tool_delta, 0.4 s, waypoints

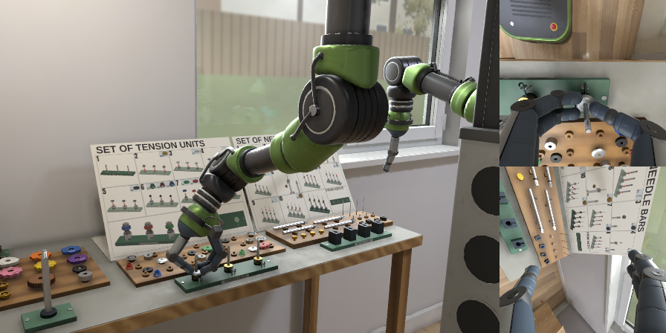R 358 167 1231, -28 72 64, -40 -69 60, 126, tips 0 -75 146, 12 74 147, -12 74 147. L -105 399 869, -4 100 -2, -88 -4 -48, 9, tips 0 17 129, 12 -9 131, -12 -10 131. Base. Camera 423, 0 19 98, 100 -2 0

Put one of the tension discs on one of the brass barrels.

R500500500t500500500i500500500m500500500 L500500501500500500515t500503500i500489500m500490500 B500500500
